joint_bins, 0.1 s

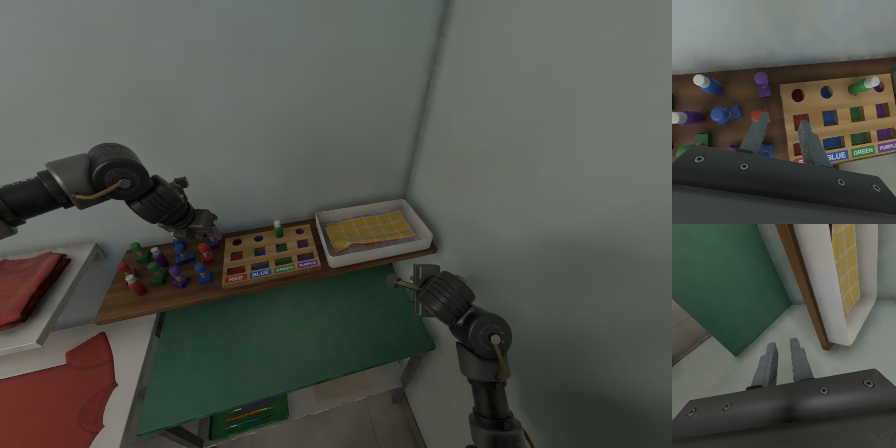R joints 11 2 -4 124 -40 -94 137, 534 -205 1084, 67 -4 -74, 74 -3 67, 18. L joints 91 49 -93 97 -68 -18 131, 636 344 1166, 46 -4 -89, -8 -100 1, 42. Torso joints 942. Base. Head 0 41. Camera 134 1 1645, 75 0 -66, 0 -100 0

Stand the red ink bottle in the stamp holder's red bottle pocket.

128 128 128 128 128 128 128 43 127 134 129 132 128 128 127 96 128 128 128 128 128 128
